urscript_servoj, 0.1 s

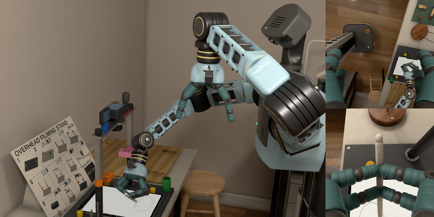R joints 74 28 -103 73 -67 35 -141, 546 -12 96, 13 62 -78, 98 -20 0, 0, tips 19 -7 108, 19 7 108, -19 7 107, -19 -7 107. L joints 154 61 -109 116 -45 110 59, 313 236 512, 0 0 -100, 100 0 0, 112, tips 19 66 131, 19 -66 131, -19 -66 131, -19 66 131. Torso joints 744. Base. Camera 354 1218 820, 7 -95 -29, -100 -8 4
servoj([1.2844, 0.4872, -1.7967, 1.2823, -1.1659, 0.6174, -2.4624]) # right
rq_move(255) # right
set_thumb([0.019, -0.007, 0.108]) # right
set_index([0.019, 0.007, 0.108]) # right
set_middle([-0.019, 0.007, 0.107]) # right
set_ring([-0.019, -0.007, 0.107]) # right
servoj([2.6922, 1.0619, -1.9010, 2.0292, -0.7881, 1.9225, 1.0215]) # left
rq_move(0) # left
set_thumb([0.019, 0.066, 0.131]) # left
set_index([0.019, -0.066, 0.131]) # left
set_middle([-0.019, -0.066, 0.131]) # left
set_ring([-0.019, 0.066, 0.131]) # left
set_torso([0.744])
set_base([0.000, 0.000, 0.0000])

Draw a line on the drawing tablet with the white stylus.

servoj([1.3561, 0.6346, -1.8384, 1.4428, -1.2131, 0.6577, -2.4115]) # right
set_thumb([0.019, 0.010, 0.089]) # right
set_index([0.019, -0.016, 0.078]) # right
set_middle([-0.019, -0.016, 0.079]) # right
set_ring([-0.019, 0.016, 0.077]) # right
servoj([2.6928, 1.0611, -1.9004, 2.0300, -0.7872, 1.9222, 1.0229]) # left
set_base([0.000, 0.000, 0.0002])
